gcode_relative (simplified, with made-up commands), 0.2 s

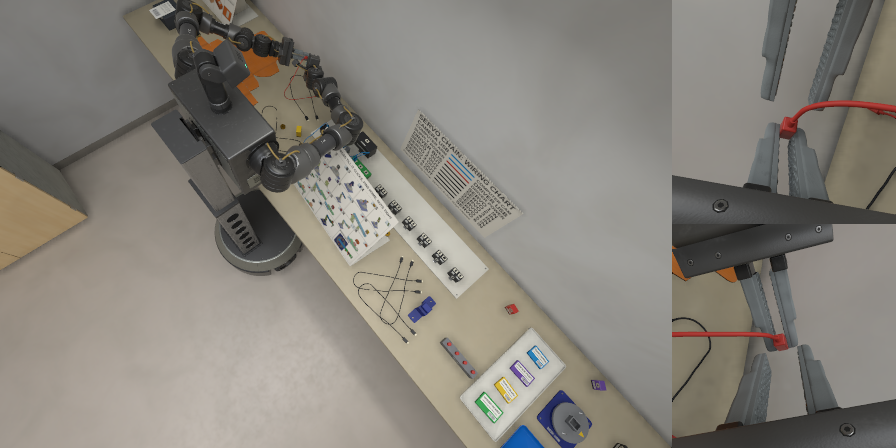R 590 247 990, 45 79 -42, 49 18 85, 26. L 602 288 973, 79 -51 -35, -49 -18 -85, 10. Base. Camera -168 -750 2284, 25 21 -94, 77 -63 6

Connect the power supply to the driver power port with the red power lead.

T1 G91 G1 X4.1 Y6.1 Z-4.6 A0.0 B-0.1 C-0.4 S25.6
T2 G91 G1 X0.0 Y0.0 Z0.0 A0.0 B0.0 C0.0 S0.1
